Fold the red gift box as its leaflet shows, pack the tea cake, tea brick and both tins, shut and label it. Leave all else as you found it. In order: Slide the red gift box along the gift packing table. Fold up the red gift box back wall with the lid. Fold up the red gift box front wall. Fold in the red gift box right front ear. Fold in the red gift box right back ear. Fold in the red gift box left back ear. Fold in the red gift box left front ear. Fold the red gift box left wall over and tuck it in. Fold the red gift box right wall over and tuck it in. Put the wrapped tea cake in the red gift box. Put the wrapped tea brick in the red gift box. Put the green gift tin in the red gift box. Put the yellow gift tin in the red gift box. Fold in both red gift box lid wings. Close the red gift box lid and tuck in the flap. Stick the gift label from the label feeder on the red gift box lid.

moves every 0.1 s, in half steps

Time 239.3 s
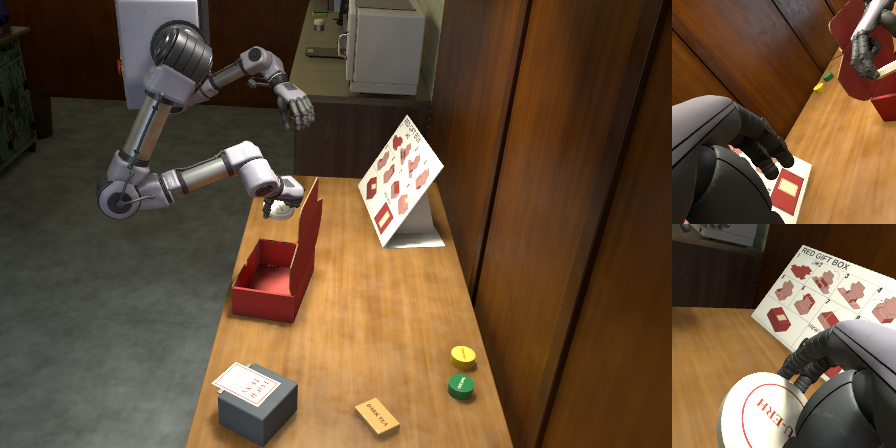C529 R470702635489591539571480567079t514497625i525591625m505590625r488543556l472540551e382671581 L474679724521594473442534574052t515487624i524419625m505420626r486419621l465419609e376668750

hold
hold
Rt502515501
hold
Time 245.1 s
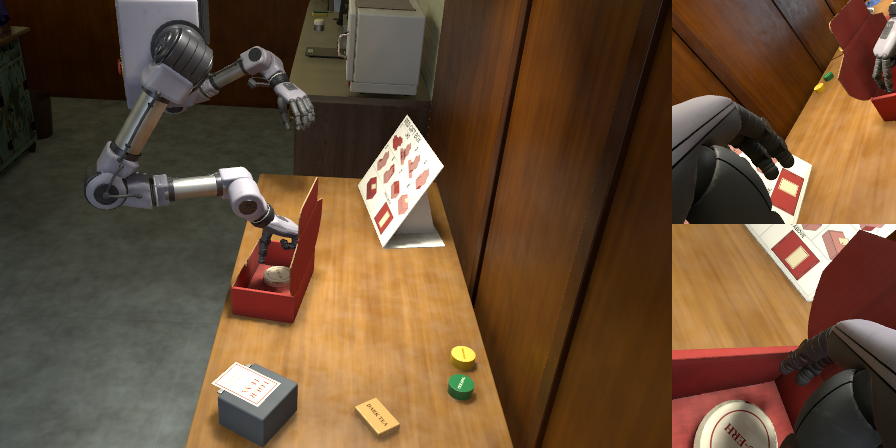C529 R472725611501600500583499556095t515492624i526602625m505602625r489540566l473538560e374667584 L474679724521594473442534574052t515487624i524419625m505420626r486419621l465419609e376668750

R503454525517470492500
R504454531520468491500
R504452538523470491500
R506450542525470490500
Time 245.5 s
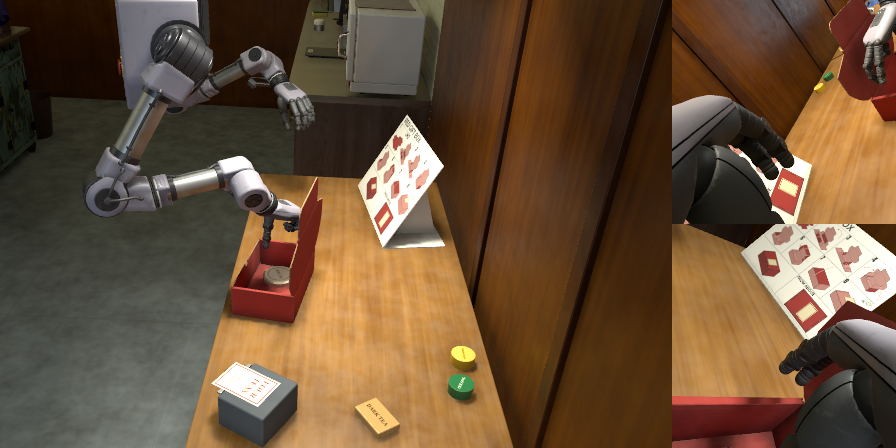C529 R473713618505599515568486572095t515492624i526602625m505602625r489540566l473538560e378667572 L474679724521594473442534574052t515487624i524419625m505420626r486419621l465419609e376668750

R510446544525470490500
R512442548525472490500
R515438550527474491500
R517436551530474493500
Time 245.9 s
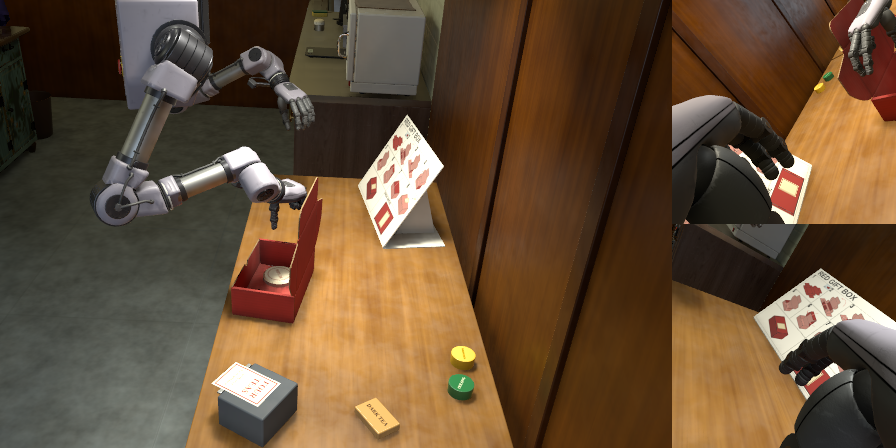C529 R475703627508595531553470579095t515492624i526602625m505602625r489540566l473538560e386667563 L474679724521594473442534574052t515487624i524419625m505420626r486419621l465419609e376668750

R525430549531474492500
R533426549533478493500
R543422549534480495500
R551422542532484499500
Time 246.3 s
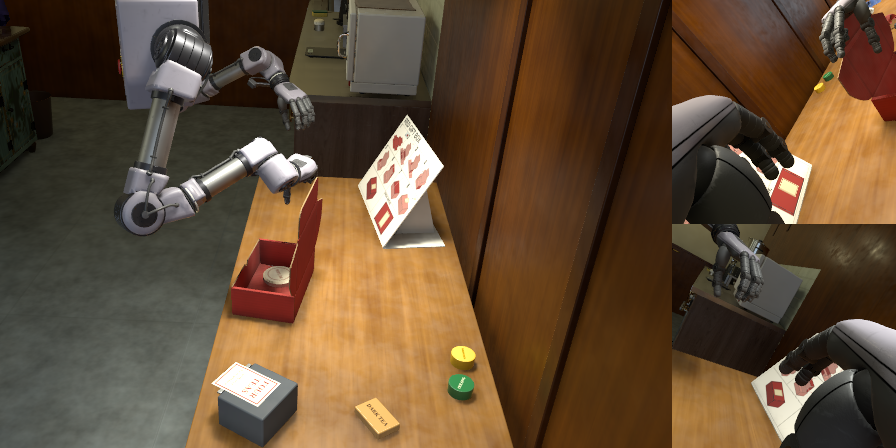C529 R480687639505585552537450578095t515492624i526602625m505602625r489540566l473538560e403669554 L474679724521594473442534574052t515487624i524419625m505420626r486419621l465419609e376668750

R566424530529488502500
R578428519527492503500
R589444502522498507500
R595466482516504512500
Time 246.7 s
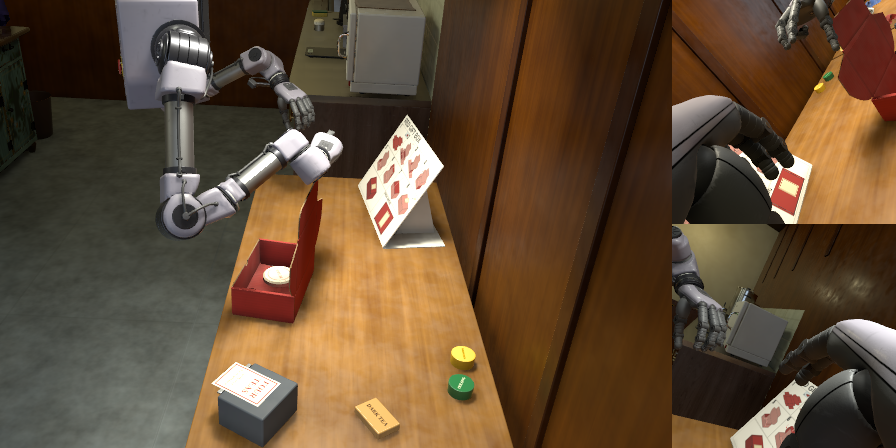C529 R495671645499573568531435570095t515492624i526602625m505602625r489540566l473538560e426667550 L474679724521594473442534574052t515487624i524419625m505420626r486419621l465419609e376668750

R587494461506508516500
R578522441498512515500
R559546431490512515500
R543558425486512515500
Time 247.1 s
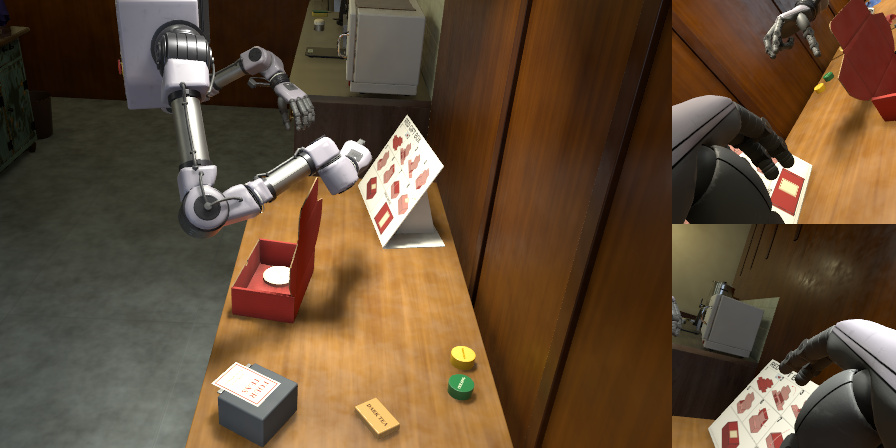C529 R513673634495572570544439566095t515492624i526602625m505602625r489540566l473538560e438659542 L474679724521594473442534574052t515487624i524419625m505420626r486419621l465419609e376668750

R535564420484512514500
R527566417484512511500
R519562418482512510500
R515562417480512509500
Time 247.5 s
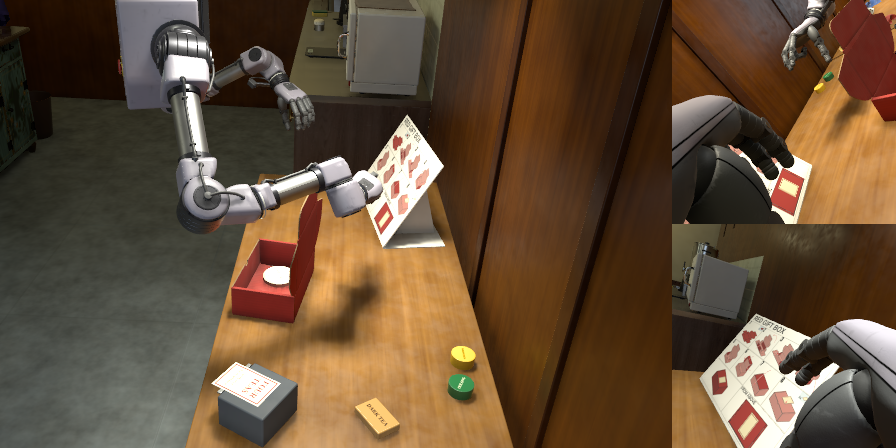C529 R520687616494579561555451568095t515492624i526602625m505602625r489540566l473538560e439651534 L474679724521594473442534574052t515487624i524419625m505420626r486419621l465419609e376668750

R512560415480510509500
R509560411480510509500
R509554408480510509500
R507552407480510506500
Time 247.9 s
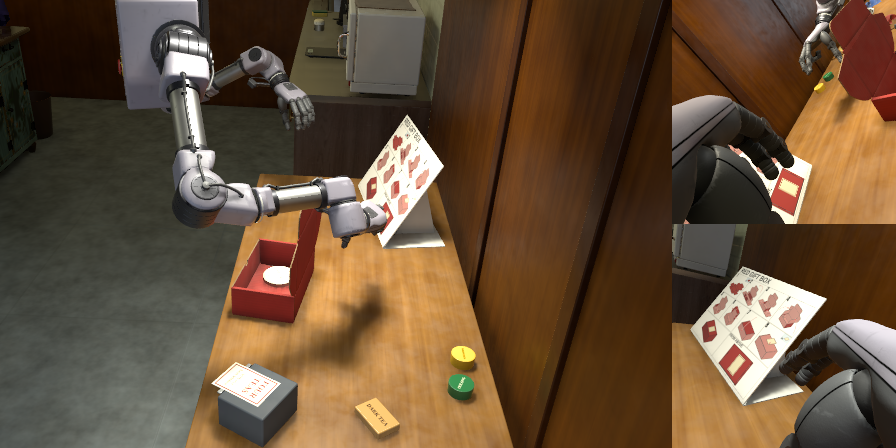C529 R522698599493585552562463569095t515492624i526602625m505602625r489540566l473538560e439644529 L474679724521594473442534574052t515487624i524419625m505420626r486419621l465419609e376668750

R505548406480510506500
R503544407481512504500
R502540404479512503500
R503538402479510503500
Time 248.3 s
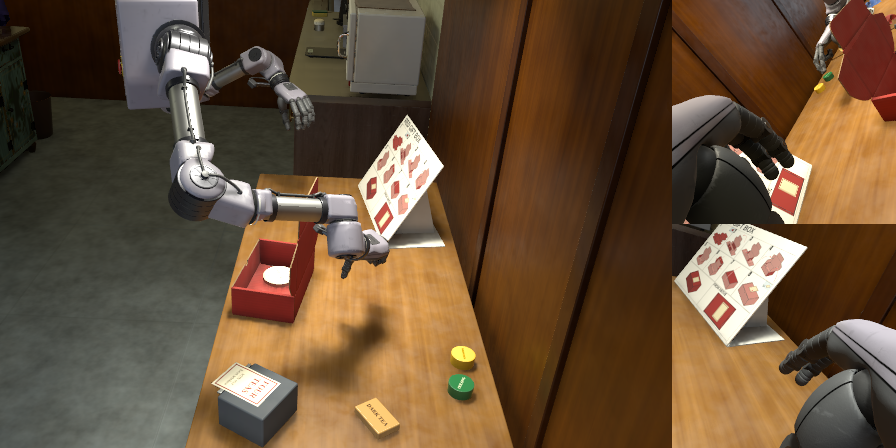C529 R523709576494592538570477568095t515492624i526602625m505602625r489540566l473538560e438638524 L474679724521594473442534574052t515487624i524419625m505420626r486419621l465419609e376668750

R505534399479510503500
R502530400479512503500
R502520423483510501500
R501510461
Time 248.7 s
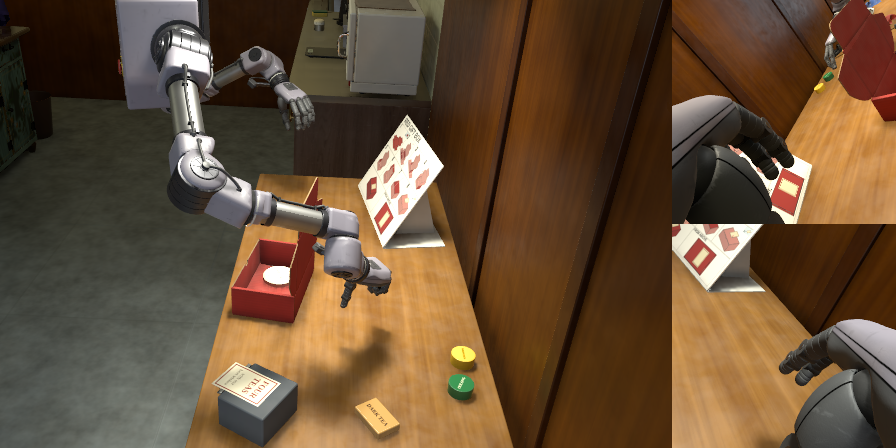C529 R523715557494596526575487565095t515492624i526602625m505602625r489540566l473538560e439633522 L474679724521594473442534574052t515487624i524419625m505420626r486419621l465419609e376668750

hold
hold
hold
R501506458490504501500
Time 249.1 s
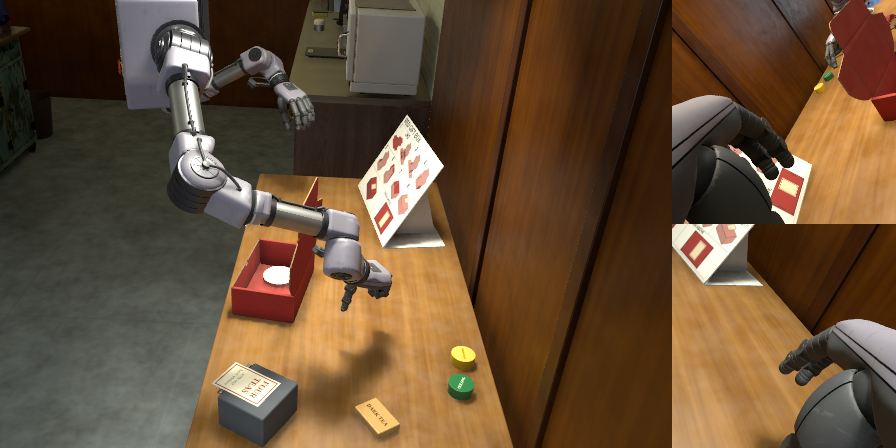C529 R524716555495597524575488565095t515492624i526602625m505602625r489540566l473538560e439633522 L474679724521594473442534574052t515487624i524419625m505420626r486419621l465419609e376668750

R503514414483510501500
R506514394479514499500
R507508396481514497500
R507504396481514497500
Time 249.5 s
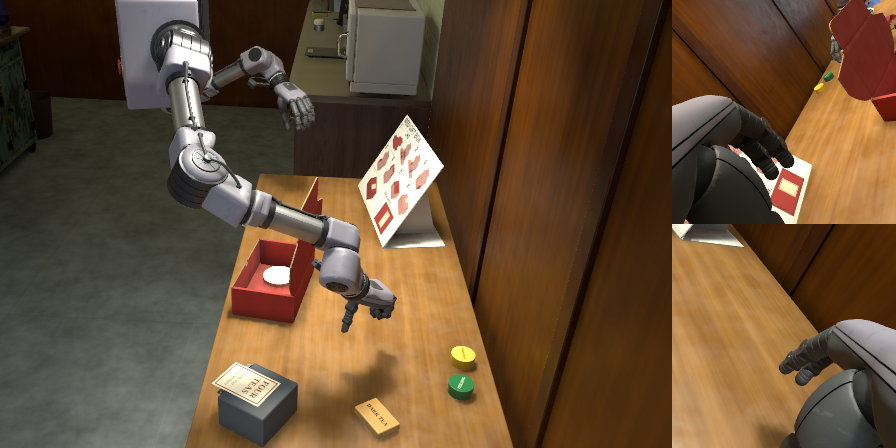C529 R525719534497599512581496559095t515492624i526602625m505602625r489540566l473538560e440629521 L474679724521594473442534574052t515487624i524419625m505420626r486419621l465419609e376668750

R507500400482514495500
R506498423486512496500
R504498446489508498500
R503500473494504498500
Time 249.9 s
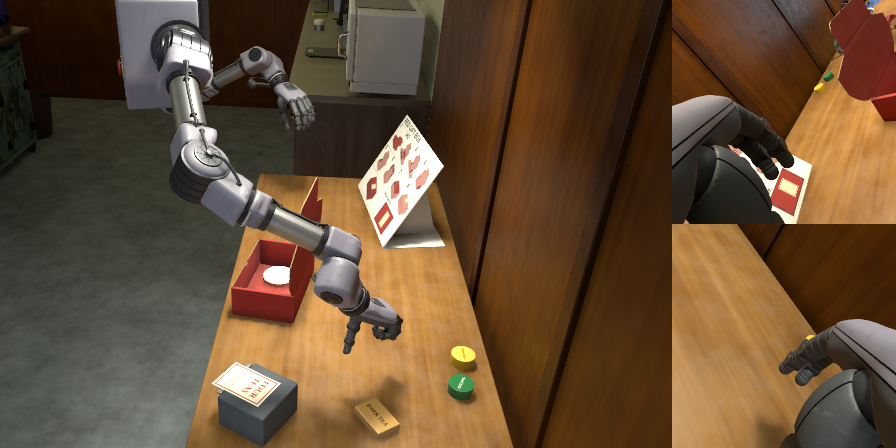C529 R526719517500600502585499552095t515492624i526602625m505602625r489540566l473538560e441627520 L474679724521594473442534574052t515487624i524419625m505420626r486419621l465419609e376668750

hold
R500500500
hold
B499499500
B497491501
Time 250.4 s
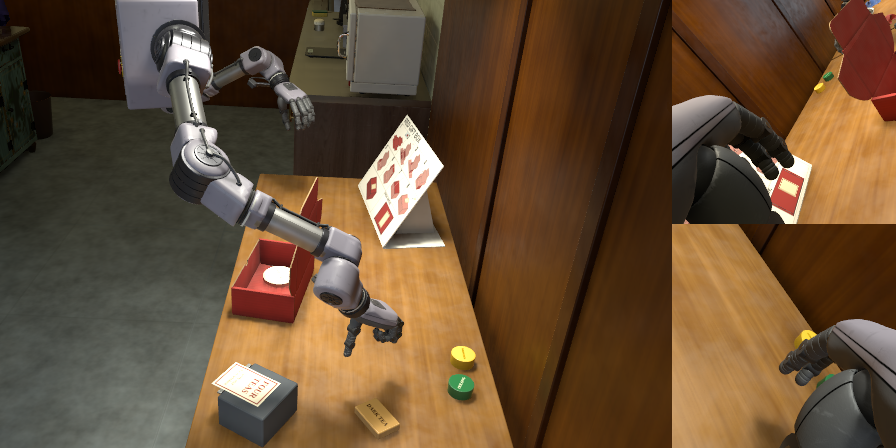C529 R526719516500600501586500552095t515492624i526602625m505602625r489540566l473538560e441627520 L474679724521594473442534574052t515487624i524419625m505420626r486419621l465419609e376668750

B494476502
B490461503
B487452503
B487450504
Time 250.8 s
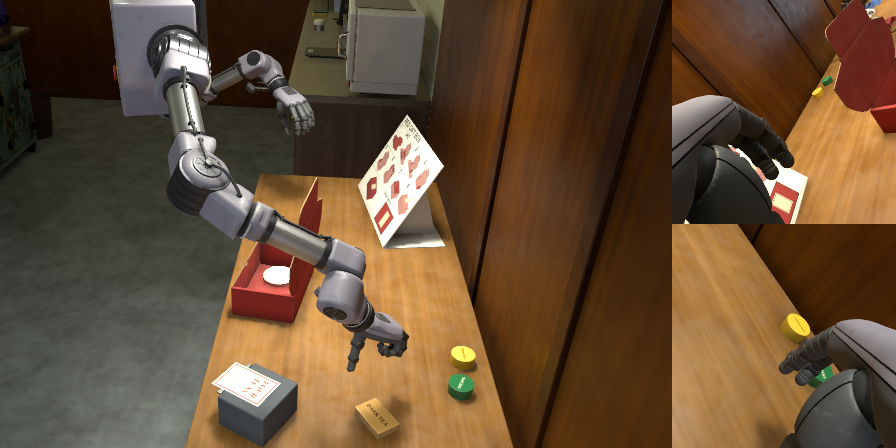C529 R528719505500600500585500552095t515492624i526602625m505602625r489540566l473538560e443627505 L474679713521594473442534574052t515487624i524419625m505420626r486419621l465419609e376668735

R498502503500500500500 B488455504
B491466503
B496482501
hold
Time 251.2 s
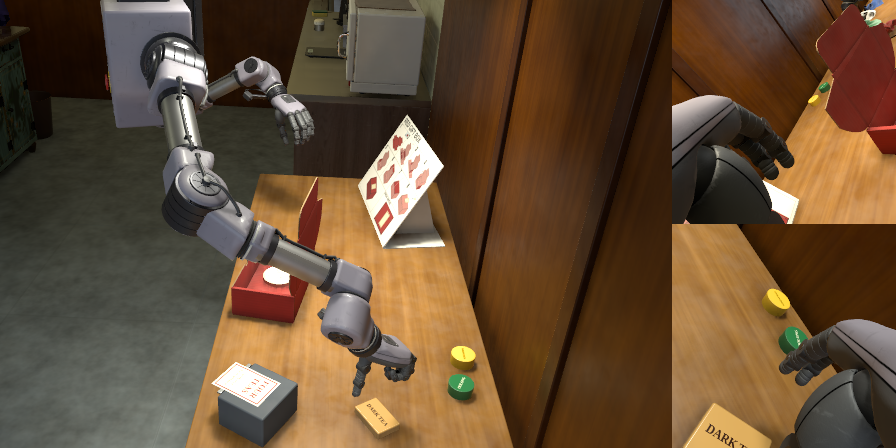C529 R530718487500600500585500553095t515492624i526602625m505602625r489540566l473538560e445627490 L474679695521594473441534573052t515487624i524419625m505420626r486419621l465419609e376668719

hold
hold
hold
hold
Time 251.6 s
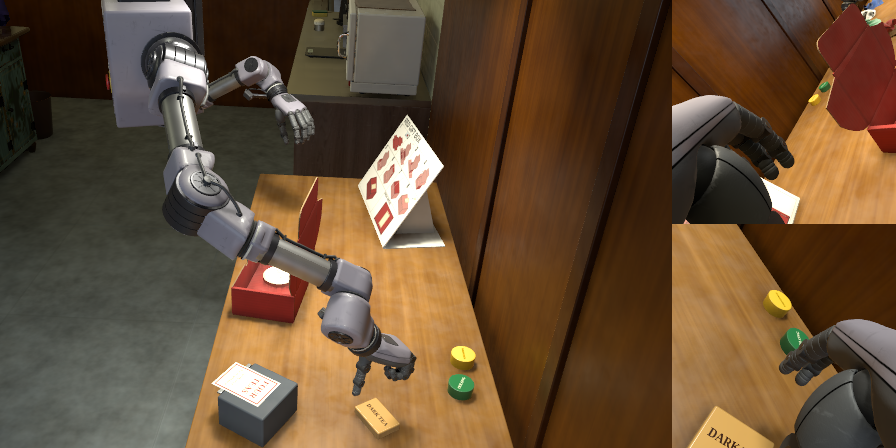C529 R530719488500600500585500553095t515492624i526602625m505602625r489540566l473538560e445627491 L475679696521594473441534573052t515487624i524419625m505420626r486419621l465419609e376668720

R502500501
hold
hold
R501522498t500502500i500499500
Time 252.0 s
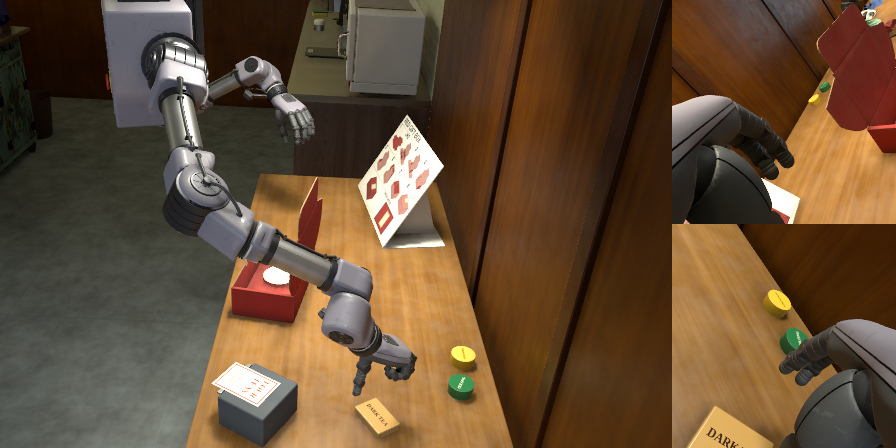C529 R530719488500600500585500553095t515492624i526602625m505602625r489540566l473538560e445627491 L475679696521594473441534573052t515487624i524419625m505420626r486419621l465419609e376668720

R501548498t500505500i500495500m500496500
R500574500t500506500i500495500
R503584499t499506500i500495500m500495500
R503578499i500497500m500495500
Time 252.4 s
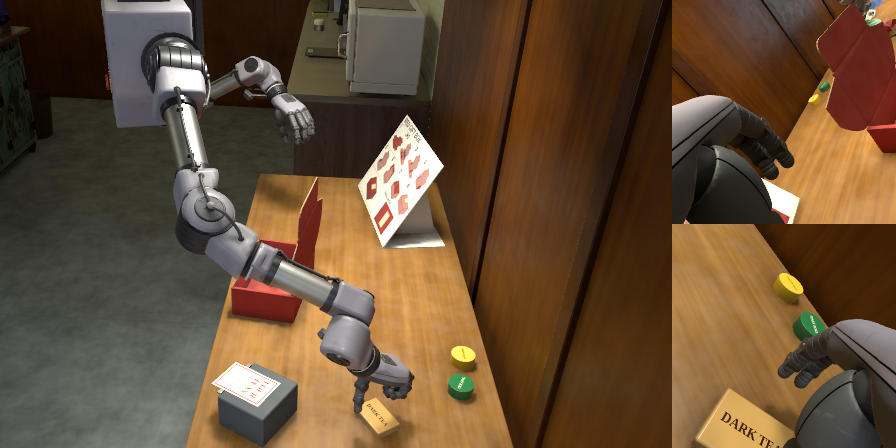C529 R530732487500600501585500553084t515498624i525596625m505598625r489540566l473538560e448643500 L475679696521594473441534573052t515487624i524419625m505420626r486419621l465419609e376668720

R502562501t500503500i500499500m500499500
R500538500t500508501i500496501m500497500r500500499l500500499
R501522498t500499500i500499500r500500501l500499500
Rt500498500m500498500
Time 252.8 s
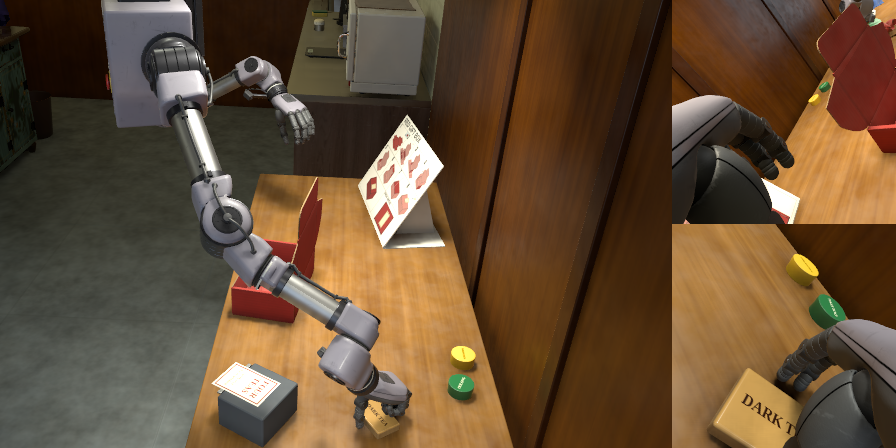C529 R531742488500600500585500553075t515504625i525592626m505594625r489540566l473538559e455649509 L475679695521594473441534573052t515487624i524419625m505420626r486419621l465419609e376668720

R500502500r500500501
hold
Rl500501500
Rt500501500i500499500m500498500
Rt500505500i500495500m500495500
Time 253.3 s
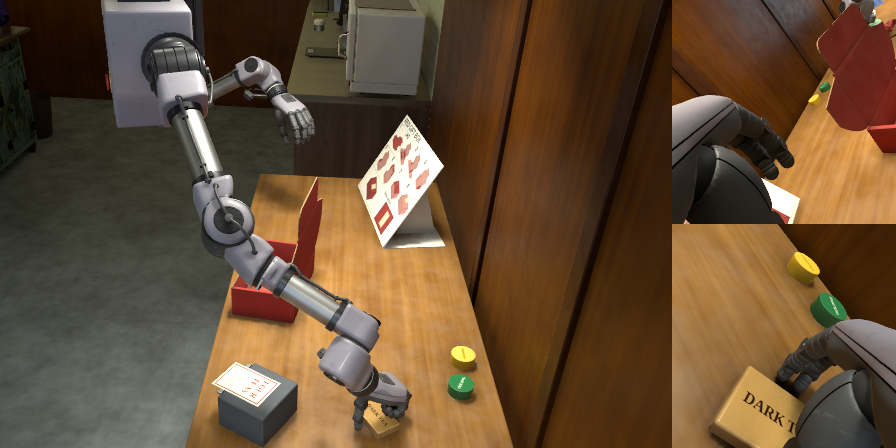C529 R531742488500600500585500553078t515500624i525593625m505593625r489540567l473538560e455650509 L475679696521594473441534573052t515487624i524419625m505420626r486419621l465419609e376668720

hold
Rt500504500i500495500m500495500
Rt500504500i500495500m500495500
Rt500504500i500495500m500495500
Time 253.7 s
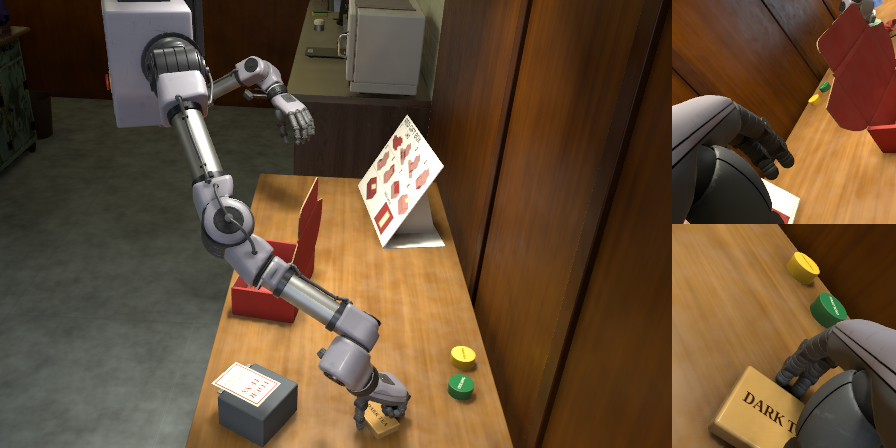C529 R531742488500600500585500553067t515506624i524587625m505587625r489540567l473538560e455650509 L475679696521594473441534573052t515487624i524419625m505420626r486419621l465419609e376668720

Rt500504500i500495500m500495500
Rt500504500i500495500m500495500
Rt500504500i500495500m500495500
Rt500504500i500495500m500495500
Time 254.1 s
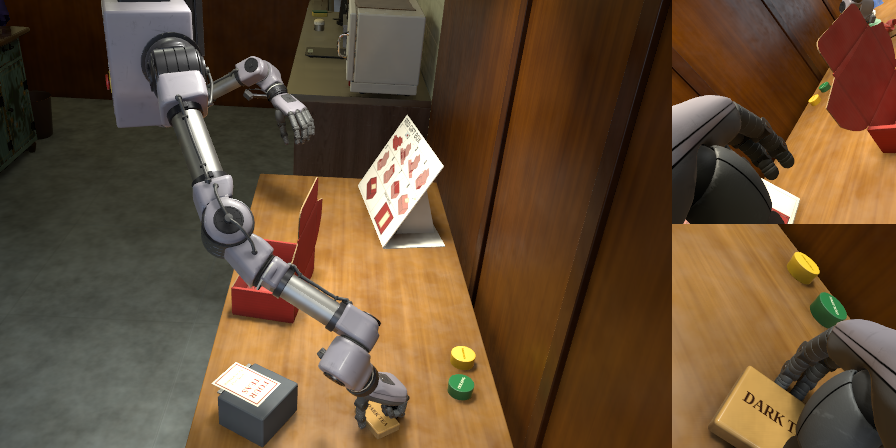C529 R531742488500600500585500553055t515510624i524581625m505581626r489540567l473538560e455650509 L475679696521594473441534573052t515487624i524419625m505420626r486419621l465419609e376668720

Rt500504500i500495500m500495500
Rt500499500i500499500m500499500
Rt500506500i500498500m500498499r500500499l500500499
Rt501512499i500496500m500496499r500500497l500500497
Rt501516498i500494499m500494498
Rr500500497
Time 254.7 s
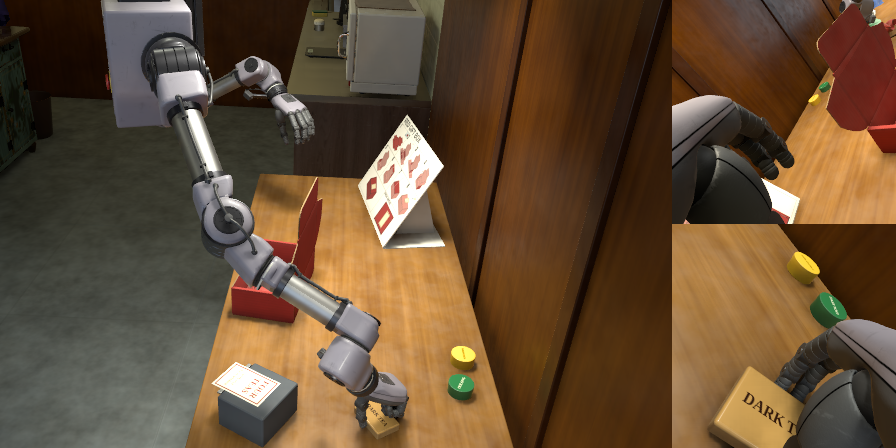C529 R531742488500600500585500553051t515513624i523579625m505579625r489540564l473538557e455650509 L475679696521594473441534573052t515487624i524419625m505420626r486419621l465419609e376668720

Rt501515498i499491499m500491498r500500497l500500498
Rr500500497l500500498
Rr500500497l500500498
Rr500500497l500500498
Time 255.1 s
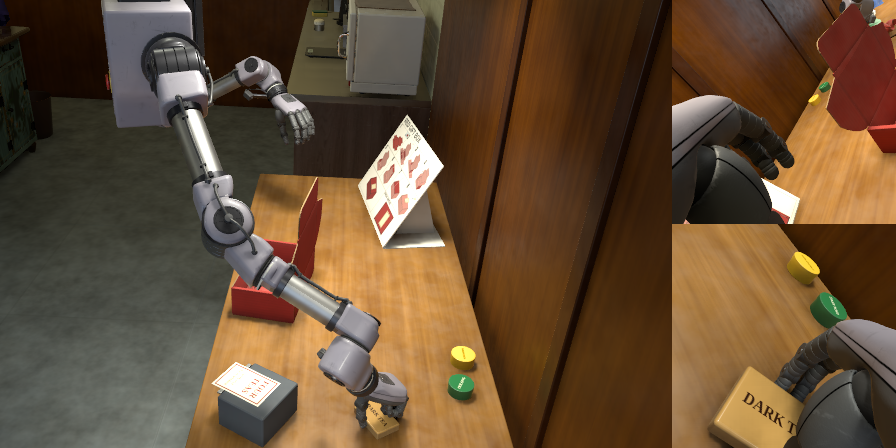C529 R531742488500600500585500553050t515513624i523578626m505578625r489540560l473538555e455650509 L475679696521594473441534573052t515487624i524419625m505420626r486419621l465419609e376668720

hold
Rr500501497l500501498
hold
hold
Rr500501499l500501498
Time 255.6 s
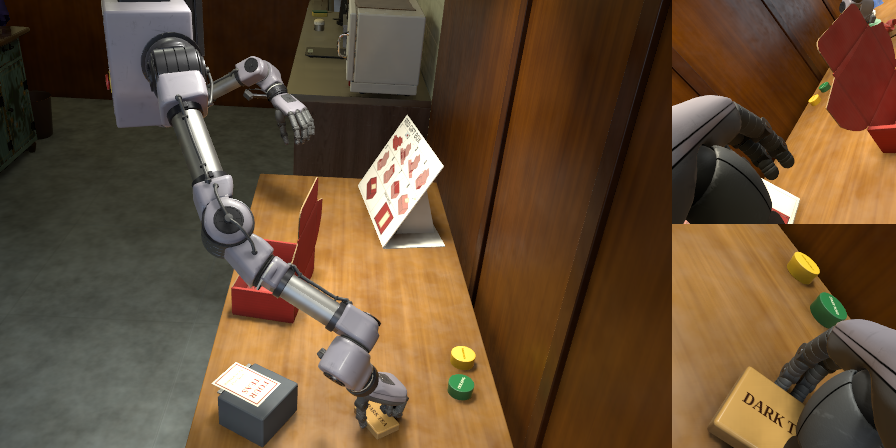C529 R531742488500600500585500553050t515513624i523578626m505578625r488541557l473539553e455650509 L475679696521594473441534573052t515487624i524419625m505420626r486419621l465419609e376668720

R501492498
R501482498
R501458498r500501499l500501499
R498442503499496502500
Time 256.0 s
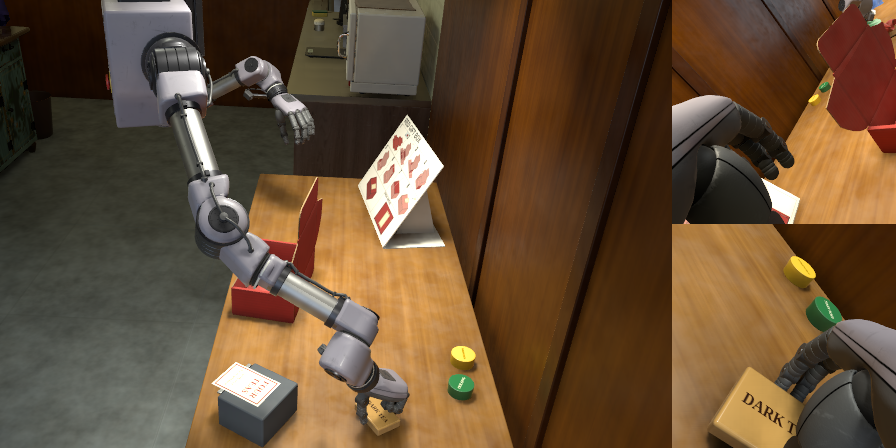C529 R531738488500600500585500553050t515513624i523578626m505578625r488542556l472540551e451647505 L475679696521594473441534573052t515487624i524419625m505420626r486419621l465419609e376668720

R489454524495484504500
R480478546490472505500
R470490554487466509500
R464490546486464510500
